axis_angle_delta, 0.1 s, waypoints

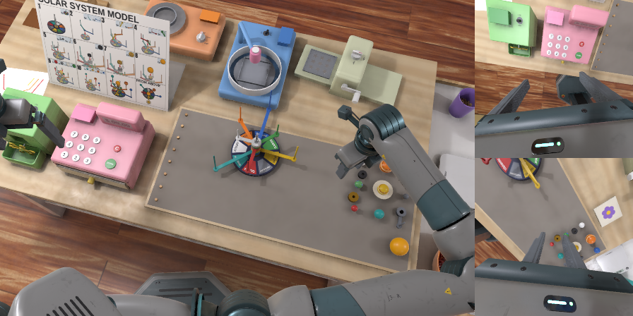R 445 -534 169, 0 1 -100, 48 -88 -1, 44. L 492 246 305, 0 0 -100, 0 -100 0, 128. Base. Camera 83 -232 1177, 37 -1 -93, -4 -100 -1

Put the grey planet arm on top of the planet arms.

right position: -2.4 -4.9 -1.8; rotation: -0.04 0.00 -1.00 11.4
left position: 0.0 0.1 0.0
base: -0.1 0.0 0.0
